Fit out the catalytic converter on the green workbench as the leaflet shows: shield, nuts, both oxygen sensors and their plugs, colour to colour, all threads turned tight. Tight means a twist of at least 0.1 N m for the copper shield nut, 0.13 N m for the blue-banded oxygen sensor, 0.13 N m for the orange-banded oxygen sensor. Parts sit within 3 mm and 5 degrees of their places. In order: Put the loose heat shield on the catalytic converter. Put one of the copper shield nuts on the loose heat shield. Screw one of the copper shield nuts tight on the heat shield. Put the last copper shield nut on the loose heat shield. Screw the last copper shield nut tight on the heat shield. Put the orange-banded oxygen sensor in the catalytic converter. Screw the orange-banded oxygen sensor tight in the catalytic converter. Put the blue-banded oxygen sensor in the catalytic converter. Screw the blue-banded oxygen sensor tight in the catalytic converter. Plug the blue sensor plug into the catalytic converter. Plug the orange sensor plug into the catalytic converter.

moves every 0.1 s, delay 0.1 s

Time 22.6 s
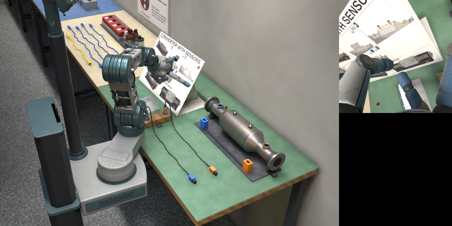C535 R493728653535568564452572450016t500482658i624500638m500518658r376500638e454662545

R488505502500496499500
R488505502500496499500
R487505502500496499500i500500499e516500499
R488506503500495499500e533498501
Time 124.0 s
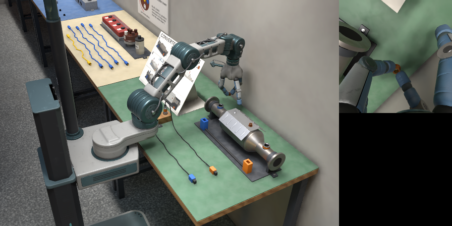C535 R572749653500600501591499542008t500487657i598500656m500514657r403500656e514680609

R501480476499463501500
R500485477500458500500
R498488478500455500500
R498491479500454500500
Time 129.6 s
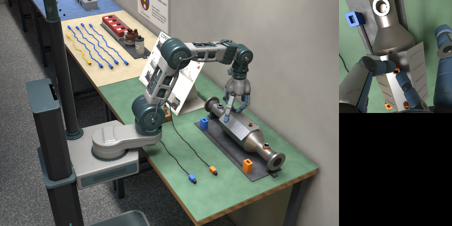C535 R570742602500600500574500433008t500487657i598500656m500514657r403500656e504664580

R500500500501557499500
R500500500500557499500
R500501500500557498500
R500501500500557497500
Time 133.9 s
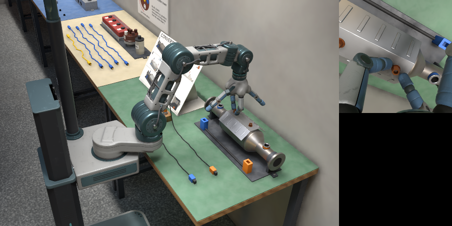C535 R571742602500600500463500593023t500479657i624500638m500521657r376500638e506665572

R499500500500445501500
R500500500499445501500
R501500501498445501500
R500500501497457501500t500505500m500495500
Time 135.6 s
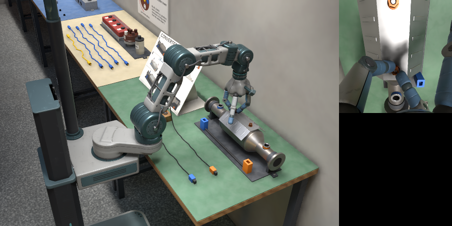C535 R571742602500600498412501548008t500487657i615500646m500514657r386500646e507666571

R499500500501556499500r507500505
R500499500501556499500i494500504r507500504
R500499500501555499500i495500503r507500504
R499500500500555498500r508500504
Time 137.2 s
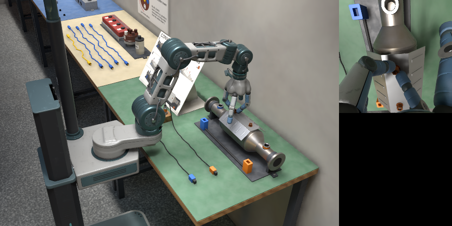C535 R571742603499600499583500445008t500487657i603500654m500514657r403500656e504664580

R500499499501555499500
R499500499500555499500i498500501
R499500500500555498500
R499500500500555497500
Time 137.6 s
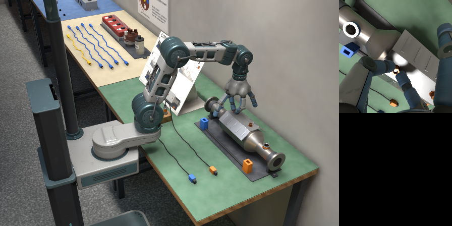C535 R571742603500600500518500402008t500486657i600500655m500514657r403500656e502663583

R499499500499555496500
R499500500498556495500e492499510
R499500500498543496500
R499499500499521498500
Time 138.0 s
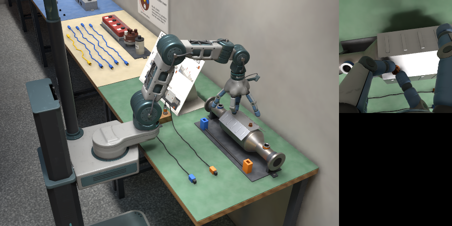C535 R571742603505600496443500418008t500486657i599500655m500513657r403500656e499663587

R500500500499506499500
hold
hold
Rt500506497i499500500m500491496
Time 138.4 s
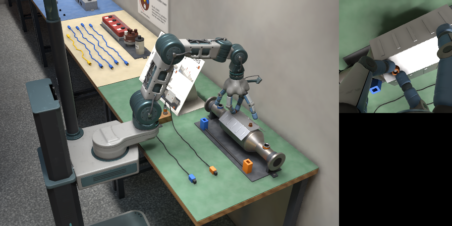C535 R571742603506600495434500425008t500486657i599500655m500513657r403500656e499663587

Rt500502499m500497499
Rt500499500i501500500m500501500
Rt500497500i501500500m500503500
Rt500495500m500505500
Rt500493500i512500493m500507500r487500493
Rt500495500i514500491m500505500r485500492
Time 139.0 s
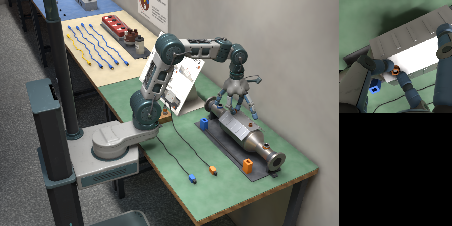C535 R571742602506600495434500425016t500482657i600500655m500517657r403500656e499663587

Ri514500491r481500489
R500499500500496501500i512500491r484500489
R500499500501478503500i511500491r488500491
R501499500503458504500t500501500i509500492r492500493
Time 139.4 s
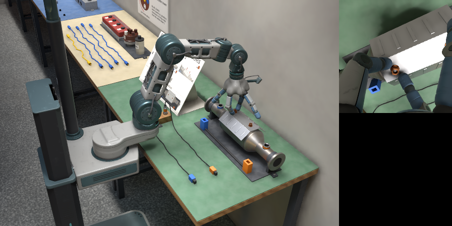C535 R570742603505600495439499421024t500478658i616500645m500521657r382500644e499663587

R501500499502447505500i506500495
R500500499501444504500
R500500501501444503500
R500500500501445502500r499500499
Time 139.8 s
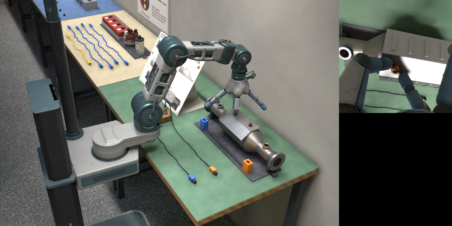C535 R571742603501600500510499401023t500479657i624500638m500521657r377500639e502664582

R500500499500445501500
R500500500499445500500
R500500501499445501500
R500500501497446502500
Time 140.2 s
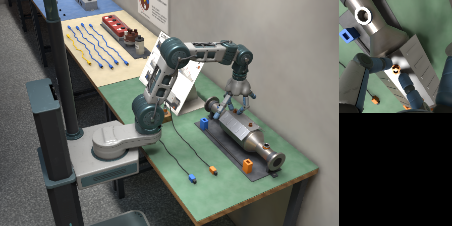C535 R570742603500600499579499439023t500479657i624500638m500521657r376500638e504664580

R501500500496446502500
R499500501495445501500
R499500501496445499500
R499500500497445499500
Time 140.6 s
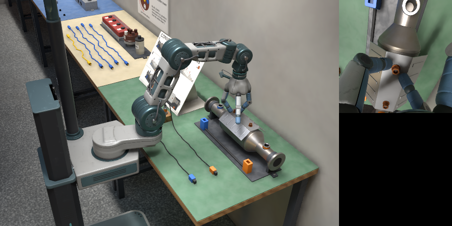C535 R571742603501600494599500514023t500479657i624500638m500521657r376500638e504664580

R499500500499445500500
R500500499501445501500
R500500499502445503500
R500500499502445505500
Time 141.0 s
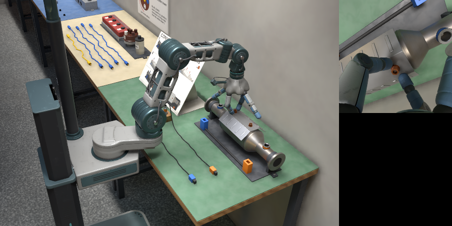C535 R570742603505600496559500581023t500479657i624500638m500521657r376500638e503664576

R501500500501445505500
R501500500501445504500
R500500500501445502500
R500500500500445501500
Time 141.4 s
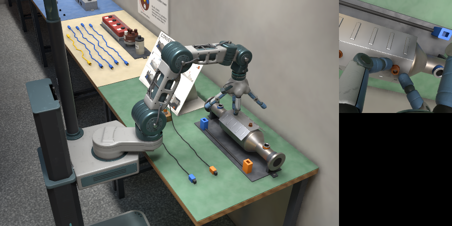C535 R571742603500600500482500598023t500479657i624500638m500521657r376500638e506665573

R500500499500445501500
R500500500499445501500
R501500500498446501500
R500500501497449501500t500505500m500495500
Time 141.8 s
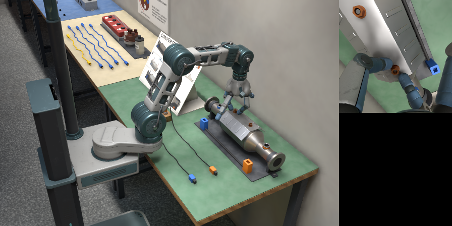C535 R571742602499600499416500555023t500479657i624500638m500521657r376500638e507667572

R499500501497467501500
R500500500t500505500
Rt500505500m500495500
Rt500505500m500495500
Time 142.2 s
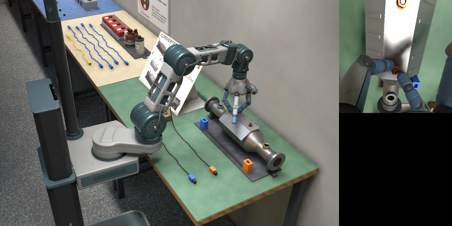C535 R571742602499600496402500519013t500484658i624500638m500517657r376500638e508667573

R500500500500500500500t500500499m500495500
Rt500502499m500498499
Rt500506497i499500501m500493496r501500501
Rt500509496i495500504m500489494r505500505
Rt500509495i493500506m500488493r507500506
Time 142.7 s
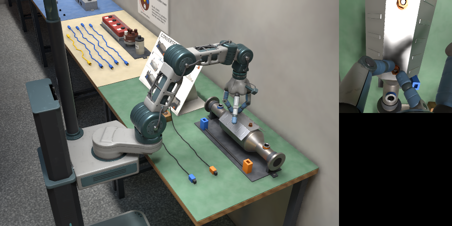C535 R571742602499600496402500519009t500486658i623500639m500514658r376500639e508667573

R499500500500504500500t500509496i493500506r507500506
R499500500502523499500i493500505r507500506
R500500500503543498500i493500505r507500505e499498491
R500499500503553498500i493500505r507500505
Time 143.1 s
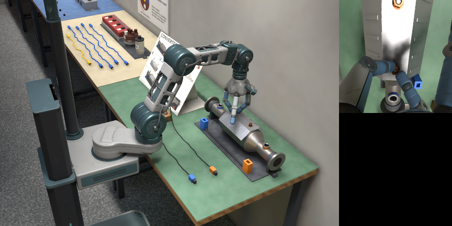C535 R571742602499600497408501540008t500487658i615500646m500514657r384500646e507667572

R500500500502555499500i493500505r506500504
R499500500501555500500i493500505r507500504
R499500500501555500500i493500504m500488494r506500504
R500500501501555498500r506500504
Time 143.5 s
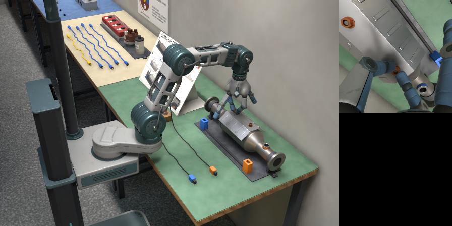C535 R571742602500600500465500594008t500487658i607500651m500514657r392500651e506665572

R500500501500555497500r505500503
R499500501499555496500i496500502r502500501
R499500501498555495500i495500502
R500500501497555495500
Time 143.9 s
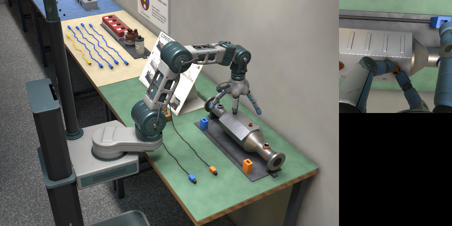C535 R570742602504600498543500590008t500487658i602500654m500514657r397500654e503664575

R500500501497555497500i496500502r501500500
R501500501499555499500
R501500500501555500500r502500501
R501500500503555501500r504500502
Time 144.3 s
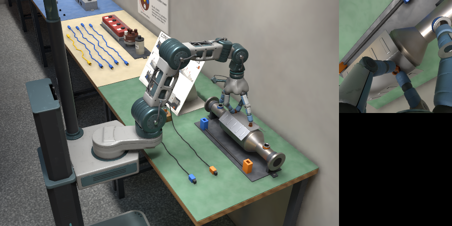C535 R570742603503600492595500532008t500487657i598500656m500514657r398500654e504664580

R501500499505555500500
R501500499505556499500
R500500499505556498500
R500500499503555498500
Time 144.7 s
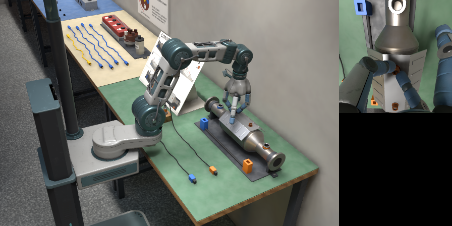C535 R571742603499600497588500453008t500487657i597500656m500514657r401500655e504664580

R500500499502555499500
R500500499501555499500
R500500499500555499500
R499500500500555498500
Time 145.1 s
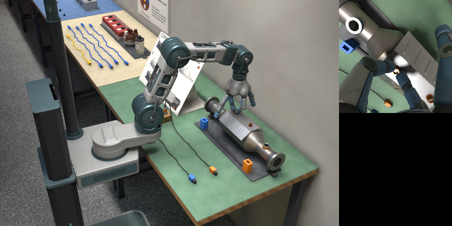C535 R571742603500600500528500404008t500487657i597500656m500514657r401500656e503663582

R499500500499556496500
R499500500498555495500e490498509
R499500500497551495500
R499500500498533496500
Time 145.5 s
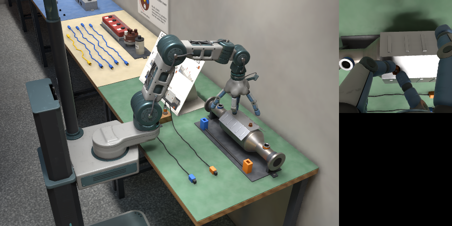C535 R571742603505600497451500413008t500487657i597500656m500514657r401500656e499663586

hold
R499500500499502500500
hold
hold
